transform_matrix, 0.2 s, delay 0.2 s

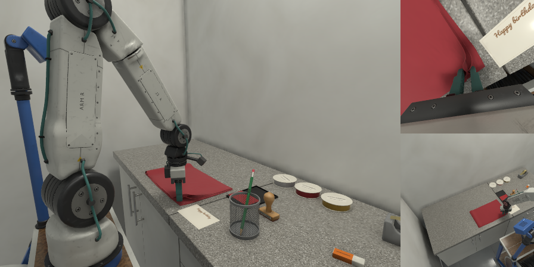R 546 73 17, 2 3 -100, -42 -91 -3, 15. Camera 222 -655 402, 49 85 -20, 86 -50 -3
matrix: 0.907 -0.420 0.021 0.546 -0.421 -0.907 0.028 0.073 0.007 -0.034 -0.999 0.017; gripper: 0.015

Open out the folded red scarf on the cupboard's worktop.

matrix: 0.907 -0.420 0.014 0.545 -0.421 -0.907 0.027 0.072 0.001 -0.030 -1.000 0.014; gripper: 0.006
